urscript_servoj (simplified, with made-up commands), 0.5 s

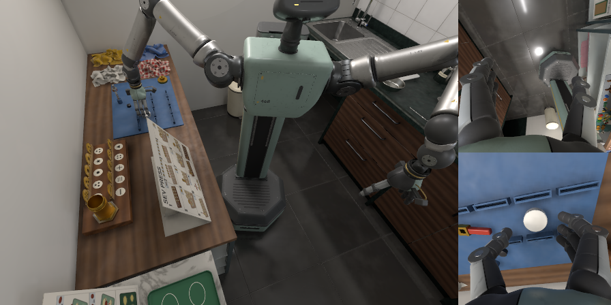R joints 45 136 -126 98 -17 24 41, -128 -678 846, 0 1 -100, 96 27 0, 78, tips 0 -49 145, 23 46 146, 0 47 147, -23 47 147. L joints -23 131 17 121 -59 25 -127, 434 372 1015, 0 0 -100, 0 -100 0, 126, tips 0 76 145, 23 -74 147, 0 -74 147, -23 -74 147. Torso joints 717. Base. Camera 822 -192 1706, -61 1 -79, -4 100 4
right: servoj([0.7807, 2.3767, -2.2077, 1.7083, -0.3027, 0.4124, 0.7153])
right: rq_move(97)
right: set_thumb([0.000, -0.049, 0.145])
right: set_index([0.023, 0.046, 0.146])
right: set_middle([0.000, 0.047, 0.147])
right: set_ring([-0.023, 0.047, 0.147])
left: servoj([-0.4082, 2.2896, 0.2958, 2.1153, -1.0307, 0.4397, -2.2159])
left: rq_move(0)
left: set_thumb([0.000, 0.076, 0.145])
left: set_index([0.023, -0.074, 0.147])
left: set_middle([0.000, -0.074, 0.147])
left: set_ring([-0.023, -0.074, 0.147])
set_torso([0.717])
set_base([0.000, 0.000, 0.0000])

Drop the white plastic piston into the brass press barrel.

right: servoj([0.8236, 2.3456, -2.2494, 1.6968, -0.2906, 0.3805, 0.7186])
right: rq_move(120)
right: set_thumb([0.000, -0.042, 0.145])
right: set_index([0.023, 0.039, 0.146])
right: set_middle([0.000, 0.040, 0.147])
right: set_ring([-0.023, 0.040, 0.147])
set_base([0.000, 0.000, 0.0001])
